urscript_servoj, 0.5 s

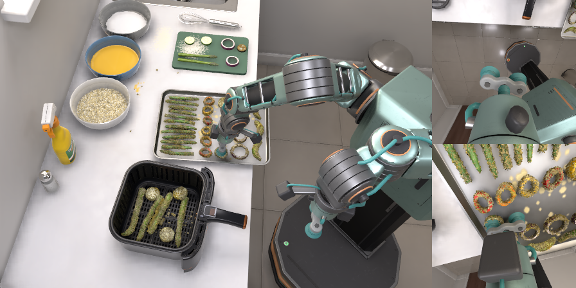R joints 134 -7 -42 133 -25 -4 22, 370 -424 15, 4 -16 -99, -71 -70 9, 0. L joints 158 -11 37 72 25 -83 136, 498 -21 369, -1 -3 -100, -84 -54 2, 40. Torso joints 662. Camera 882 74 1138, -38 -39 -84, -76 64 5
servoj([2.3445, -0.1214, -0.7245, 2.3297, -0.4402, -0.0720, 0.3885]) # right
rq_move(255) # right
servoj([2.7657, -0.1941, 0.6442, 1.2586, 0.4392, -1.4456, 2.3717]) # left
rq_move(0) # left
set_torso([0.662])

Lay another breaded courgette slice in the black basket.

servoj([2.5034, -0.2013, -0.7434, 2.3763, -0.4473, -0.0673, 0.3909]) # right
servoj([2.7652, -0.1951, 0.6440, 1.2572, 0.4392, -1.4464, 2.3719]) # left
